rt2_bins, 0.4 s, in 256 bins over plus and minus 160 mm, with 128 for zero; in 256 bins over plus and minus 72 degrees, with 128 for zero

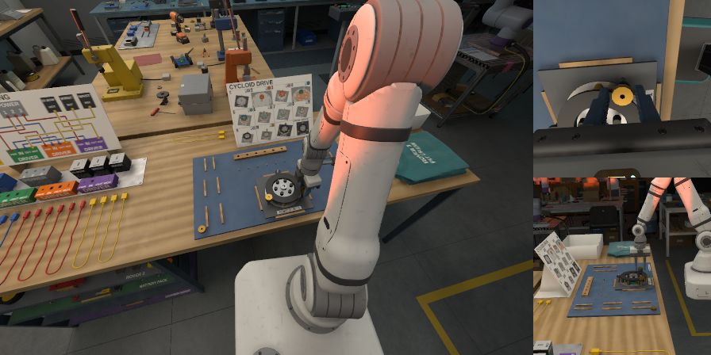R 418 -55 74, 1 0 -100, -99 -14 0, 35. Base. Head -6 52. Camera -2 142 708, 61 -7 -79, -11 -99 0

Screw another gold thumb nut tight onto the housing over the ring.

0 128 128 128 128 128 216 174 128 128 128 128 128
